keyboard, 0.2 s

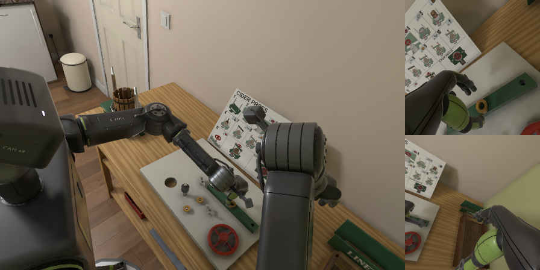R 223 393 265, 0 100 0, 90 0 43, 96, tips 15 -12 123, 21 106 124, 4 106 125, -13 107 122, -28 104 102. L 214 777 512, -1 100 0, -73 0 -68, 50, tips 15 -14 125, 24 -79 125, 6 -80 126, -10 -40 66, -21 -39 60. Base. Camera 856, 8 67 74, 99 -12 0

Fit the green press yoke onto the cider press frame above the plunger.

L> a1 f3 s1 x1
